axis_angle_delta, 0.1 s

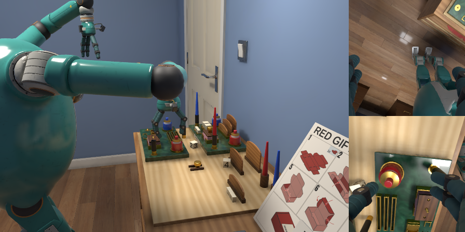R 430 -237 117, -2 1 -100, -95 33 2, 74, tips 0 -50 146, 12 42 147, -12 42 147. L 358 254 383, 0 -1 -100, 0 -100 1, 126, tips 0 75 145, 12 -74 147, -12 -74 147. Base. Camera -181 -1047 507, 59 75 -31, 78 -62 -3

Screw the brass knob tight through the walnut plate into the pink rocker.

right position: 0.4 -3.0 -0.5; rotation: 0.01 0.01 1.00 2.5; gripper: 6.3; thumb: 0.0 0.9 0.0; index: 0.0 -0.5 0.0; middle: 0.0 -0.5 0.0
base: 0.0 0.0 0.0
